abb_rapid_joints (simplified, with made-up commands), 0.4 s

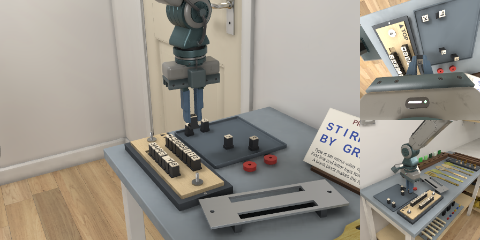R joints 3 37 11 101 -9 42 -75, 576 52 95, 0 1 -100, 100 -3 0, 14. Torso joints 481. Base. Camera 283 -721 440, 30 87 -39, 94 -34 -5
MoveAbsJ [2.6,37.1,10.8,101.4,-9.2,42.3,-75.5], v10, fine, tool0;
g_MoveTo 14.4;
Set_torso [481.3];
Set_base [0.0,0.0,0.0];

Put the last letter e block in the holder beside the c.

MoveAbsJ [2.4,29.6,13.3,118.8,-10.9,33.3,-77.7], v300, fine, tool0;
g_MoveTo 0.4;
